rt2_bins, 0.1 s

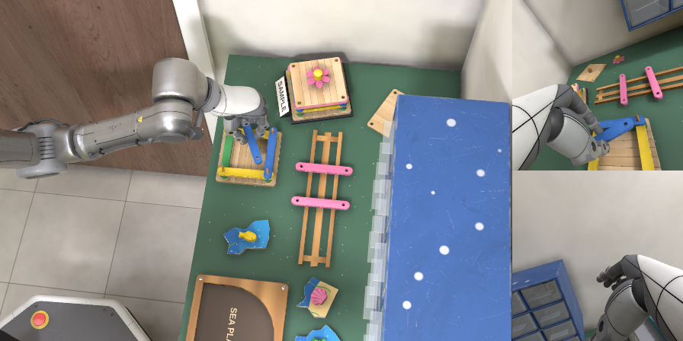R 579 -92 397, 53 58 -62, 81 -56 17, 104, tips 9 -10 133, 25 112 135, 7 113 135, -11 113 131. L 484 473 69, 4 -11 -99, -92 -39 0, 3, tips 16 -37 135, 17 -64 136, 7 -48 68, -11 -46 60. Base. Camera 649 -185 1348, -10 41 -90, 99 9 -7

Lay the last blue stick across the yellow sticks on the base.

0 128 128 128 128 128 128 0 128 128 128 128 128 128 128 128 128 128 128 128 120 126 128 128 128 113 254 128 128 128 128 128 128 128 128 128 128 128 128 128 128 128
